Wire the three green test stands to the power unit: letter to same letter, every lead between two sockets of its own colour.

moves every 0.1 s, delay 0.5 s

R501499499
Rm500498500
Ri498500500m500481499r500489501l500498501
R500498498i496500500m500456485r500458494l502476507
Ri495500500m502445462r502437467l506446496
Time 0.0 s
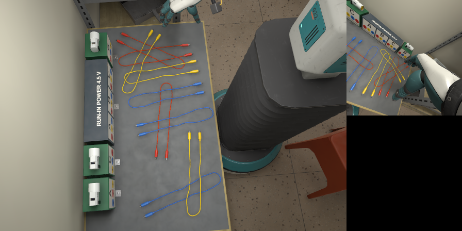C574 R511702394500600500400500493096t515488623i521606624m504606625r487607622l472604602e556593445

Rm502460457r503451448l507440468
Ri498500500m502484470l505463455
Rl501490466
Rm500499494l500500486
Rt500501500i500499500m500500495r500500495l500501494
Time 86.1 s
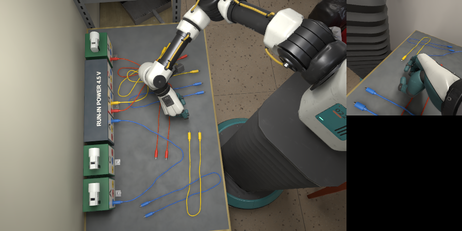C574 R517759339545588513526500404008t518531606i518564608m506544574r490540566l478539560e540676401

B489490496
B494496498
hold
hold
hold
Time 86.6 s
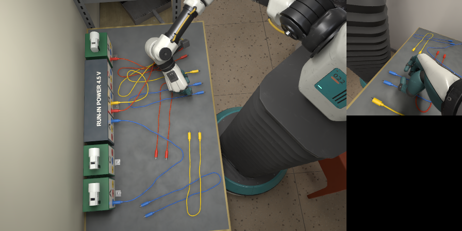C574 R521759359545588511523500403008t518531606i518564608m506544574r490540566l478539560e545676417

hold
hold
hold
hold
hold
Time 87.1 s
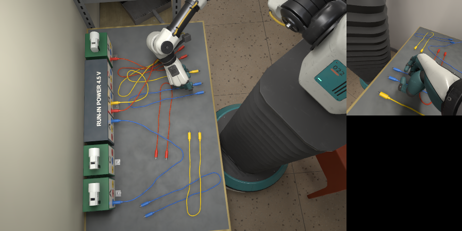C574 R522758363546588511522500403008t518531606i518564608m506544574r490540566l478539560e546676422

R505505500
R509512501
R514518502
R515520503
R516522503500501500500
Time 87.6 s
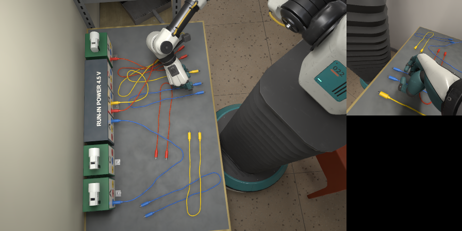C574 R522759363546588511522500403008t518531606i518564608m506544574r490540566l478539560e546676422

R514522502
R510519501
R507516501
R503511500
R501507499
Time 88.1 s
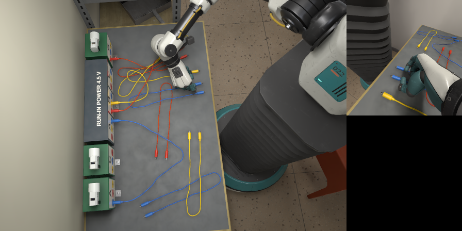C574 R527766365546588511522500403008t518531606i518564608m506544574r490540566l478539560e553684421

R500503499
R501501499
hold
hold
Rt499500501
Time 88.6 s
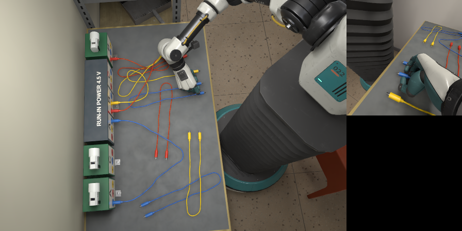C574 R531775365546588510521500402008t518531606i518564608m506544574r490540566l478539560e558691418

Rt499504501i500496501
hold
Ri500495500
Rt499503500i500495500
Ri501495500
Rt499498500i500499500
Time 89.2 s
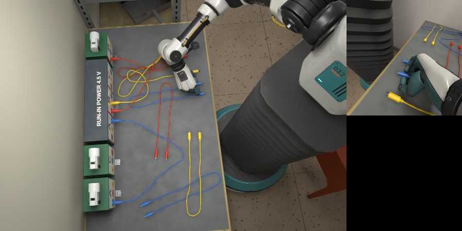C574 R531776365546588510522500402008t518531606i518564607m506544574r490540566l478539560e558691418

Rt501507495i502492495m500500499r500500499l501500499
Rt502517490i504484489m500500497r500500497l501500497
Rt503525484i505478483
Ri505478484m500500497r500500497l501500497
R500495500t503524484m500500497r500500497
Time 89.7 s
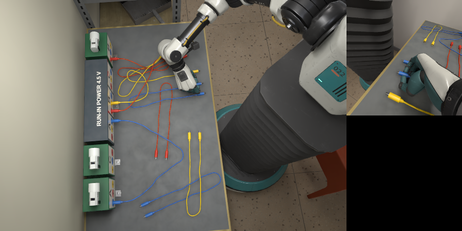C574 R531775365546588510522500402002t518534606i519558608m506544574r490540566l478539560e558691418

R500486500m500500497l500500498
R499478499501502500500t503522485i505478484m500500497r500500497l500500498
R496473498502504501500t502519488i504482487m500500497l500500498
R494478497504509502500t501514491i503485490m500500497r500501497l500501498
R491487496507514503500t501511494i502489493m500500497r500501497l500501498
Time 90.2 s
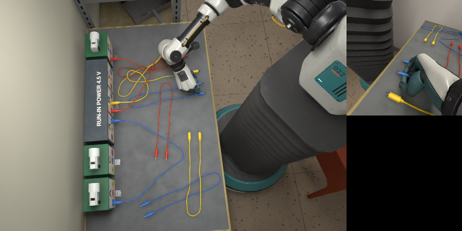C574 R531775365546588510522500402000t518536605i519557607m507544570r490540562l479539556e558691418

R489495495509517503500m500500497l500501498
R488498495509518503500r500501498l500501498
R488498495509519503500
R488498495509519503500m500501499r500502499l500501499
R489498494509519503500
